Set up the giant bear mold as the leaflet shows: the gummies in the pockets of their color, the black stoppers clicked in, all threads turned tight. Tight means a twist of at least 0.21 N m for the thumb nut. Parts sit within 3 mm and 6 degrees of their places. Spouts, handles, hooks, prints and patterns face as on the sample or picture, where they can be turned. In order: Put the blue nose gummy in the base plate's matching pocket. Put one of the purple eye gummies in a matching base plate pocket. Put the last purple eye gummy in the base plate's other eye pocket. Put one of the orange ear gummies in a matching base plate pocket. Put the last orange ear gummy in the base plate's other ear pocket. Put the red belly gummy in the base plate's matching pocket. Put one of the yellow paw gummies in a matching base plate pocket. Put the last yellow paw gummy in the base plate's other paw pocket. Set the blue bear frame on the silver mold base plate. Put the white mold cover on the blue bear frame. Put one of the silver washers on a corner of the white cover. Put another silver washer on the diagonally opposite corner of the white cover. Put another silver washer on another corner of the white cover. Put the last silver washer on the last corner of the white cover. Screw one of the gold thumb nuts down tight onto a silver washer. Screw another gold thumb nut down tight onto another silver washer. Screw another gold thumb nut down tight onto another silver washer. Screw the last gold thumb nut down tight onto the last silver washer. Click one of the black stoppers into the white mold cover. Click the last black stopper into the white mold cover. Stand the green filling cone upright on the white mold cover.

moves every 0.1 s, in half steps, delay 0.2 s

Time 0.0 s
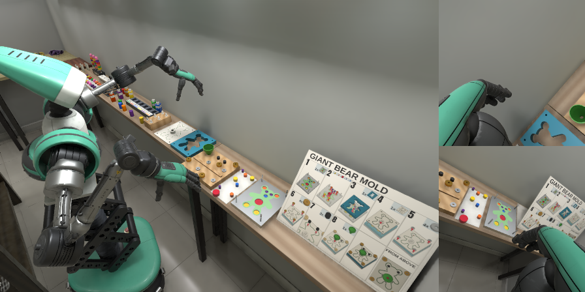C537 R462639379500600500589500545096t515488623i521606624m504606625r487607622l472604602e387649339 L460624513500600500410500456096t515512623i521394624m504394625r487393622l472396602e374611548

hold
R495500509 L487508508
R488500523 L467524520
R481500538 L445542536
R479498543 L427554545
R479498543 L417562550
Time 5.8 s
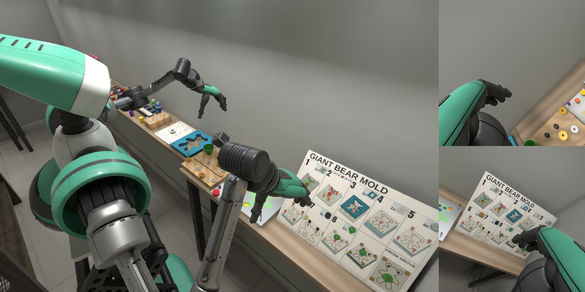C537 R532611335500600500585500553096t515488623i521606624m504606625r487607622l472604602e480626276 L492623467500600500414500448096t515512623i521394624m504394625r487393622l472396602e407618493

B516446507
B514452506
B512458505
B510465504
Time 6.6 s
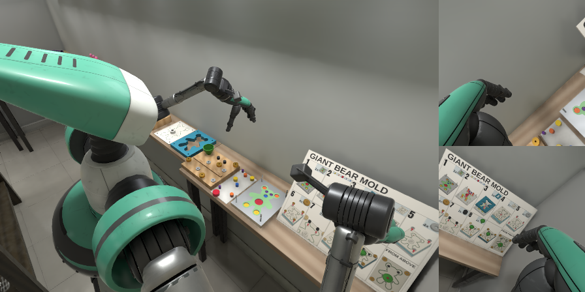C537 R560611315500600500583500555096t515488623i521606624m504606625r487607622l472604602e510626254 L517623446500600500416500446096t515512623i521394624m504394625r487393622l472396602e430618469

hold
hold
hold
hold
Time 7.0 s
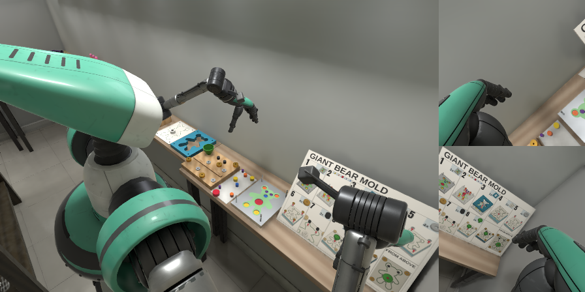C537 R561611315500600500583500555096t515488623i521606624m504606625r487607622l472604602e511626254 L517623445500600499416500446096t515512623i521394624m504394625r487393622l472396602e431618468

hold
E503502
E521515
E549534
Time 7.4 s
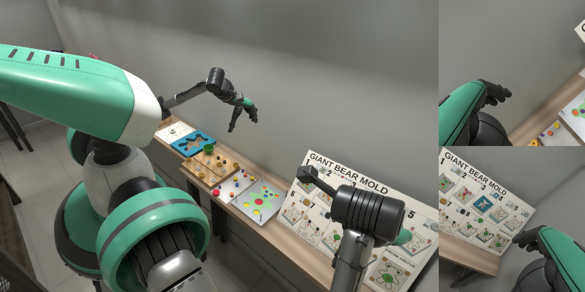C537 R561611315500600500583500555096t515488623i521606624m504606625r487607622l472604602e511626254 L517623445500600499416500446096t515512623i521394624m504394625r487393622l472396602e431618468

E576553
E585559
E570549
hold
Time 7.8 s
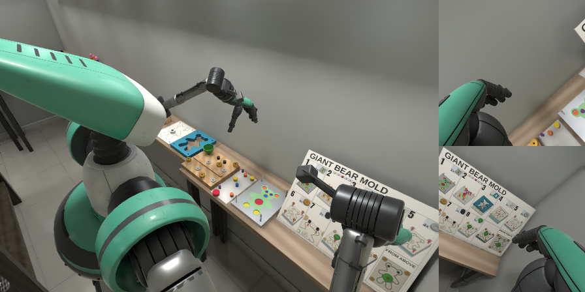C537 R561611315500600500583500555096t515488623i521606624m504606625r487607622l472604602e511626254 L517623445500600499416500446096t515512623i521394624m504394625r487393622l472396602e431618468

hold
hold
hold
hold
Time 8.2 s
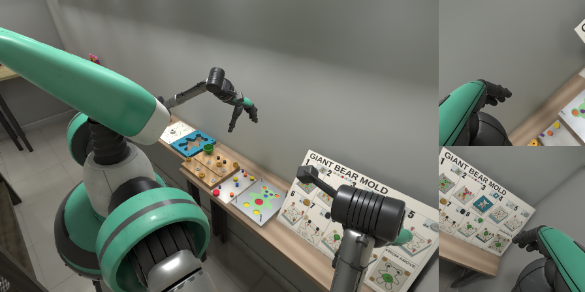C537 R561611315500600500583500555096t515488623i521606624m504606625r487607622l472604602e511626254 L517623445500600499416500446096t515512623i521394624m504394625r487393622l472396602e431618468

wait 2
L500502500
L501510499501500499500
L504526499506500498500e488492505
L506546498509500498500e477488510
L503568497509502498500e468484512
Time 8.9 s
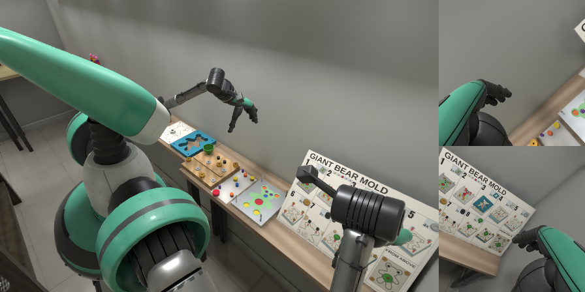C537 R561611315500600500583500555096t515488623i521606624m504606625r487607622l472604602e511626254 L518626445501600501416501446096t515512623i521394624m504394625r487393622l472396602e430618469

L498588494509504498500e461486513
L486602494507506499500e454486514
L474612491503506500500e450486513
L464614489497508500500e447486510
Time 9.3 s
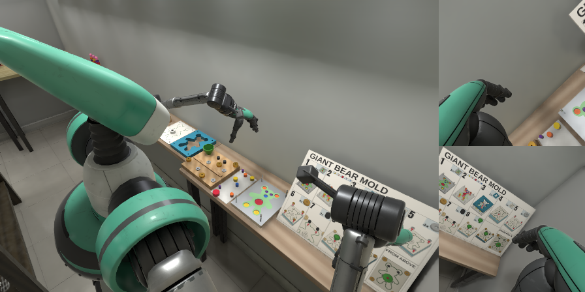C537 R561611315500600500583500555096t515488623i521606624m504606625r487607622l472604602e512626254 L517642444502600507415506448096t515512623i521394624m504394625r487393622l472396602e423615471

L455606486493506501500e449488508
L453592486491506502500e454490506
L455574486490504504500e463492504
L467550490e474494501
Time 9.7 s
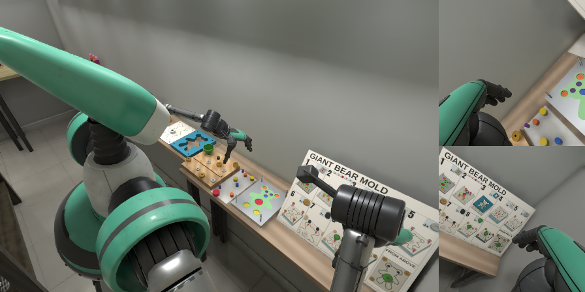C537 R561611315500600500583500555096t515488623i521606624m504606625r487607622l472604602e512626254 L510662442502600504413504451096t515512623i521394624m504394625r487393622l472396602e413612473

L482524495496500501500
hold
L500500500
hold
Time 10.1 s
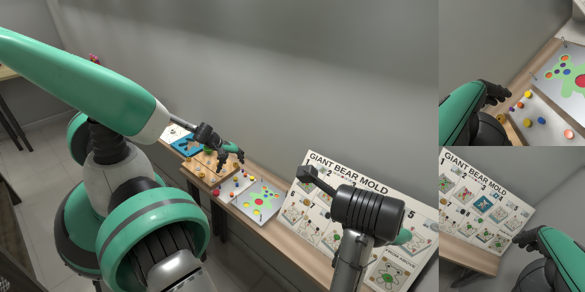C537 R561611315500600500583500555096t515488623i521606624m504606625r487607622l472604602e511626254 L504671440500600500412500452096t515512623i521394624m504394625r487393622l472396602e409612473

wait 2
Li498500500m500512501r500507501l500501501
Li496500500m500543488r500533498l502518507
Li495500500m501559464r502562474l505549500
Lm502545454r502556453l507563474
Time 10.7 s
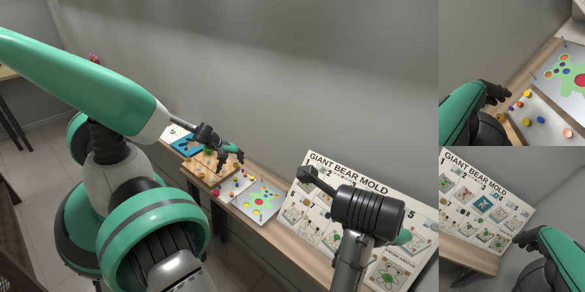C537 R561611315500600500583500555096t515488623i521606624m504606625r487607622l472604602e511626254 L504671440500600500412500452095t515512623i519394624m504410625r487404623l472400604e409612473

Li498500500m502521464r503532451l505545454
Lm501505484r502508471l503517458
Lm501502493r500501490
Lm500500496l501500496
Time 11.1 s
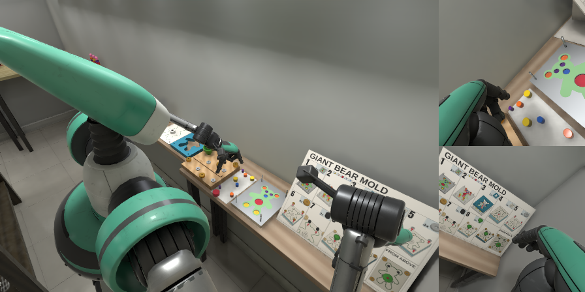C537 R561611315500600500583500555096t515488623i521606624m504606625r487607622l472604602e511626254 L504671440500600500412500452071t515512623i516395624m506456579r490460572l478462567e409612473

L503504500t500495501i500505501m500500497r500499496l500500498
L513516502500502500500t500490501i500510501
L521526503t500488501i500511501l500499498
L524528503t500487500i500513500
